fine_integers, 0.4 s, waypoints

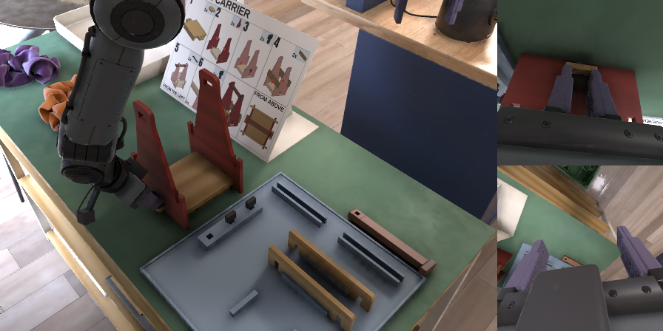R 461 58 1182, 0 0 -100, 0 -100 0, 94. L 189 605 905, 36 -33 -87, 70 71 2, 23. Base. Camera -437 374 1628, 71 3 -70, 4 -100 0
46080,5814,118188,-31415,0,2,9400,18874,60536,90472,10137,24534,-2433,2281,0,0,0

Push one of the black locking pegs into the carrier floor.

46082,5815,118191,-31415,0,0,9400,18876,60537,90461,10139,24540,-2425,3581,9,-14,2
